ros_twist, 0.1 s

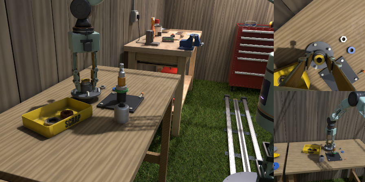R 941 265 69, 0 0 -100, -72 -69 0, 55. Base. Camera 423 1234 460, 25 -90 -36, -96 -28 3

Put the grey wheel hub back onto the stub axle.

twist: {linear: {x: -0.001, y: 0.000, z: 0.080}, angular: {x: 0.00, y: 0.00, z: 0.00}}
gripper: {position: 0.046}
cmd_vel: {linear: {x: 0.000, y: 0.000}, angular: {z: 0.00}}
